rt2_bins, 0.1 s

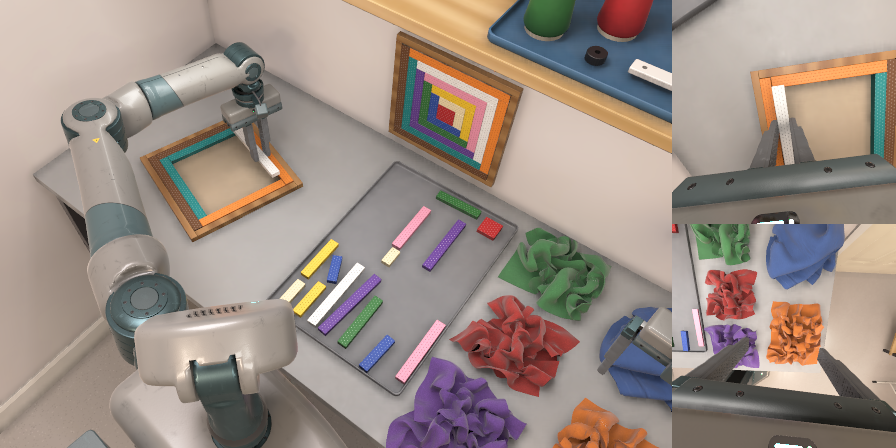R 520 -333 282, 0 0 -100, 0 -100 0, 128. L 566 607 56, -1 -6 -100, -98 21 0, 21. Camera -31 -240 1172, 42 41 -81, 70 -72 -1

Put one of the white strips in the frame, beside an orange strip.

0 128 128 128 128 128 128 0 128 128 128 128 128 128 255
